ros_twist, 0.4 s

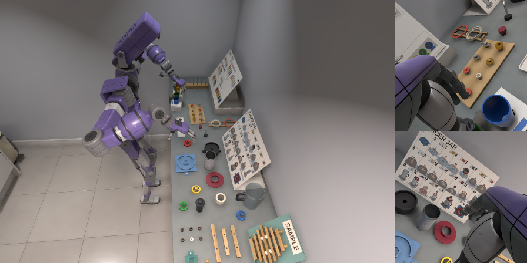R 291 -390 1193, 0 0 -100, 100 0 0, 96, tips 15 -12 123, 21 106 124, 4 106 125, -13 107 122. L 299 269 992, 0 0 -100, -91 42 0, 30, tips 14 -25 125, 24 -69 126, 6 -69 125, -10 -40 66. Base. Camera 267 -1187 2070, 9 69 -72, 100 -9 4

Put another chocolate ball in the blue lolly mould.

right_twist: {linear: {x: 0.000, y: 0.000, z: 0.000}, angular: {x: 0.00, y: 0.00, z: 0.00}}
right_gripper: {position: 0.096}
right_thumb: {thumb_x: 0.000, thumb_y: 0.000, thumb_z: 0.000}
right_index: {index_x: 0.000, index_y: 0.000, index_z: 0.000}
right_middle: {middle_x: 0.000, middle_y: 0.000, middle_z: 0.000}
right_ring: {ring_x: 0.000, ring_y: 0.000, ring_z: 0.000}
left_twist: {linear: {x: 0.057, y: -0.199, z: -0.047}, angular: {x: 0.00, y: 0.00, z: 0.00}}
left_gripper: {position: 0.029}
left_thumb: {thumb_x: 0.000, thumb_y: 0.000, thumb_z: 0.000}
left_index: {index_x: 0.000, index_y: 0.000, index_z: 0.000}
left_middle: {middle_x: 0.000, middle_y: 0.000, middle_z: 0.000}
left_ring: {ring_x: 0.000, ring_y: 0.000, ring_z: 0.000}
cmd_vel: {linear: {x: 0.000, y: 0.000}, angular: {z: 0.000}}
